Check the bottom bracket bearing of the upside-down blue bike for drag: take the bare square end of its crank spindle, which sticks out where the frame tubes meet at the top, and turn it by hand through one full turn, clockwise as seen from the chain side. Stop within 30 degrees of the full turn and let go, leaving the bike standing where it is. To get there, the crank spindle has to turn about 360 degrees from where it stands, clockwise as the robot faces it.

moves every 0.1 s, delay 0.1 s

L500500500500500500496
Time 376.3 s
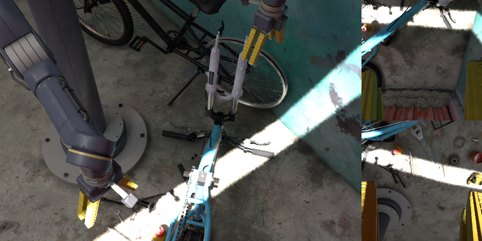C553 R456715351500600500430500429110e407657422 L564690465500600500570500571110e542632549

L496503497499504499500
L489508492498510498487
L481514487497517497500
L475519482495523496486
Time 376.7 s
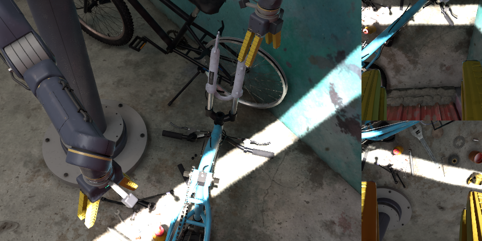C553 R456715351500600500430500429110e407657422 L561692463502600498577500564098e542634549

L469523479495527494500
L467525477495530492487
L466526475495531492500
L466527475496531491486
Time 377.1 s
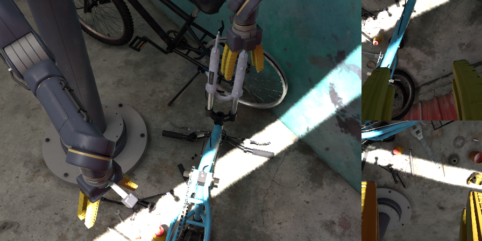C553 R456715351500600500430500429110e407657422 L548702454508599489596495526079e536643547

L466527475496531490500
L466527474496531489485
L467527475497531488500
L467528475498530487485
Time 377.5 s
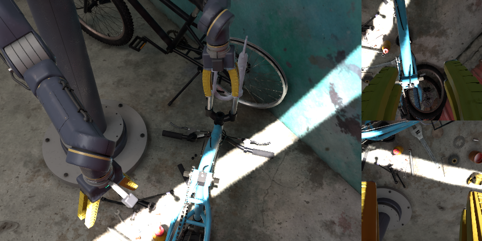C553 R456715351500600500430500429110e407657422 L531716441516596476594478474059e527655541

L468528475499530486500
L468528474499530486486
L469529473499529485500
L470530473500529484494
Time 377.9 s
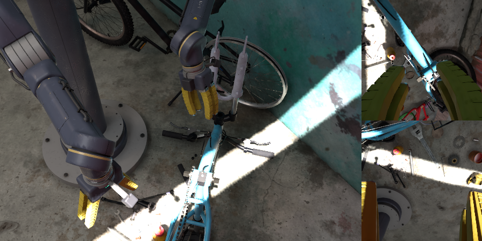C553 R456715351500600500430500429110e407657422 L516729430523591466566460437040e519661534

L471530473501528483500
L473530473501528482500
L475532473501527482500
L477533472502527481500
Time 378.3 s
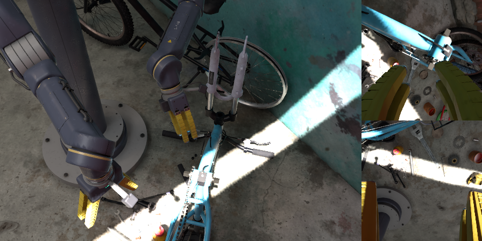C553 R456715351500600500430500429110e407657422 L505740419529586458527450418039e513665525

L482532473503525481500
L489529475503521483500
L496525481502516487500
L501519487502512490500
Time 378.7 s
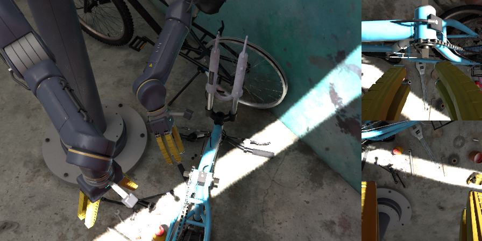C553 R456715351500600500430500429110e407657422 L497755407535578449480453414039e501667509

L504511493501507494500
hold
L502500500
L501500500
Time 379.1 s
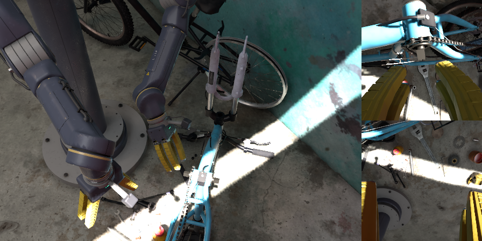C553 R456715351500600500430500429110e407657422 L498758405536577447472455415039e500667506

L501500500500500500486
L503505497498499501500
L506512491496498502500
L508516488496498502500
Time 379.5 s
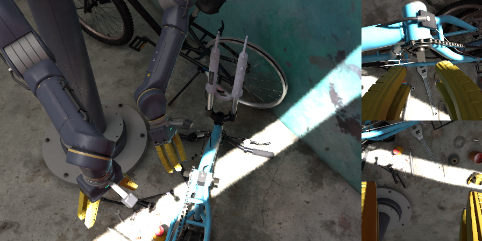C553 R456715351500600500430500429110e407657422 L500761403536576445474452416039e497667504

L508515488497499501500
L507512490498499500500
L504509493499500500473
L502505497
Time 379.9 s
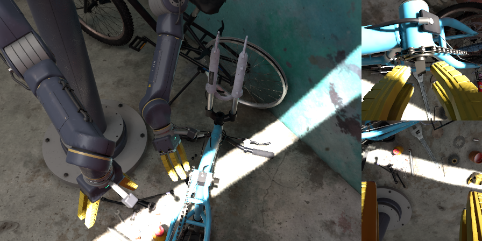C553 R456715351500600500430500429110e407657422 L503766399535574443476449418020e491668499

hold
L500500500
hold
L500501500505501498500
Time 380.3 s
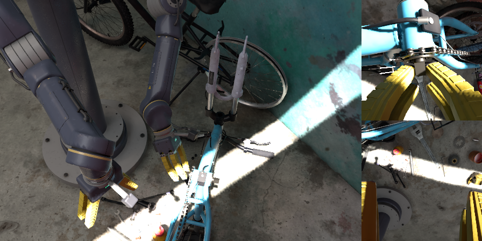C553 R456715351500600500430500429110e407657422 L503766399535574443475449418011e491668498

L501502501513504495500
L501502502521507492500
L502502503527509489500
L502501503528510490500
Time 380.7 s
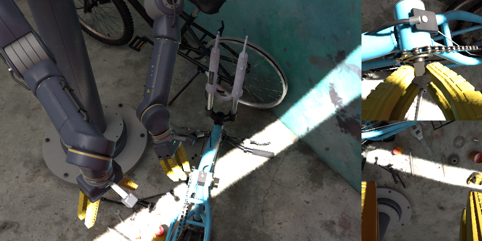C553 R456715351500600500430500429110e407657422 L503767399539582459466472410011e489664492

L502500503524509492514
L501500502516506495500
L501500500
hold
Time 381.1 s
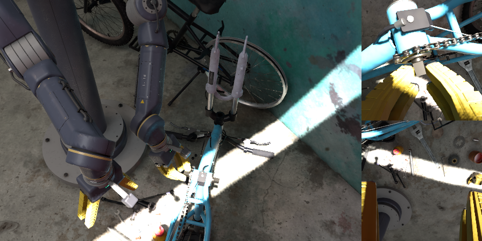C553 R456715351500600500430500429110e407657422 L503767401545587480456503410016e476660478

hold
hold
hold
hold
L499498499492498502500
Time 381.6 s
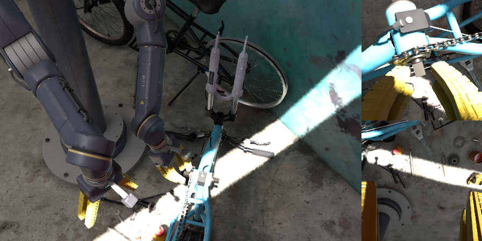C553 R456715351500600500430500429110e407657422 L503767400545587480455503411027e476660478

L498497499484496505500
L499499499477493508500
L497500497471491510500
L498500497469490512500
